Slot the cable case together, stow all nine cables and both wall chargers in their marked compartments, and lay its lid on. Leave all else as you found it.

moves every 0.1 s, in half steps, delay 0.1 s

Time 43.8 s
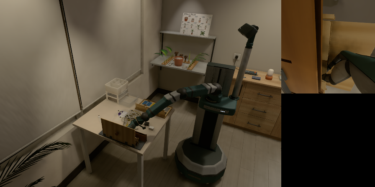C530 R461763554425559528457488410002t515534624i516559626m506543574e586693594

R500514500
hold
Ri500502500
Ri500504500
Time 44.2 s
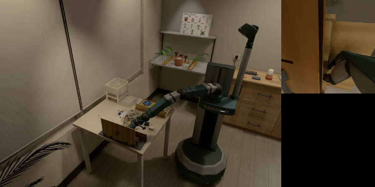C530 R462763554425559528457488410000t515534624i516556625m506543574e586694594

hold
R500490500i499507501
R500468500i499508502
R498448500502500500500i499508502
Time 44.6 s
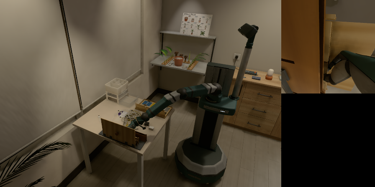C530 R462762554425560528457488410002t515534625i516558624m506543574e586693594

R498442502i500502501
R498442502i500498500
R501444504
R501458504
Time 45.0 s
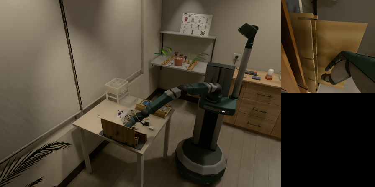C530 R462751554425559528457489410003t515534624i516561626m506543574e587685594

R500480502
Ri500499500
hold
hold
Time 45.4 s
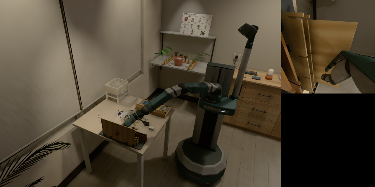C530 R462747554425559529457489410002t515534624i516560626m506543574e588681594

R501532504500500502500
R503564506
R503570506502500502500
R502550502
